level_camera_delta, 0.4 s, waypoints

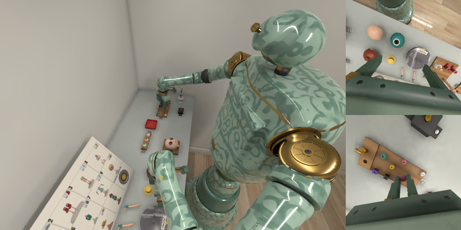R -33 776 884, 0 100 0, 57 0 -82, 17. L -10 670 252, 1 100 0, -1 0 -100, 110. Base. Camera 1675, 4 70 72, 100 -5 0

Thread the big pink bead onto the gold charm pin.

R541435500499465500484 L500500500 B500500500
